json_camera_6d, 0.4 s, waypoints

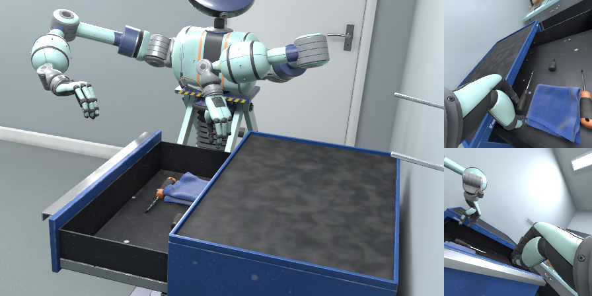R -381 -102 1658, 48 86 -16, 56 -44 -70, 0, tips 15 41 124, 22 51 126, 4 50 125, -12 51 122. L -21 -19 1689, -5 92 38, -44 -36 82, 19, tips 15 -23 125, 15 -70 125, 6 -44 75, -10 -40 66. Camera 779, 6 -92 -38
{"right": {"position": [-0.381, -0.102, 1.658], "rotation": [0.674, -0.245, 0.697, 0.562, -0.443, -0.699], "gripper": 0.000, "thumb": [0.015, 0.041, 0.124], "index": [0.022, 0.051, 0.126], "middle": [0.004, 0.050, 0.125], "ring": [-0.012, 0.051, 0.122]}, "left": {"position": [-0.021, -0.019, 1.689], "rotation": [-0.898, 0.125, -0.422, -0.437, -0.360, 0.824], "gripper": 0.019, "thumb": [0.015, -0.023, 0.125], "index": [0.015, -0.070, 0.125], "middle": [0.006, -0.044, 0.075], "ring": [-0.010, -0.040, 0.066]}}

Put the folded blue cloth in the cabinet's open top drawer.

{"right": {"position": [-0.381, -0.101, 1.658], "rotation": [0.674, -0.245, 0.697, 0.561, -0.443, -0.699], "gripper": 0.000, "thumb": [0.015, 0.045, 0.123], "index": [0.020, 0.048, 0.124], "middle": [0.004, 0.050, 0.124], "ring": [-0.012, 0.052, 0.122]}, "left": {"position": [-0.098, 0.053, 1.747], "rotation": [-0.788, 0.192, -0.584, -0.614, -0.316, 0.723], "gripper": 0.019, "thumb": [0.015, -0.024, 0.125], "index": [0.015, -0.070, 0.126], "middle": [0.006, -0.044, 0.075], "ring": [-0.010, -0.040, 0.066]}}
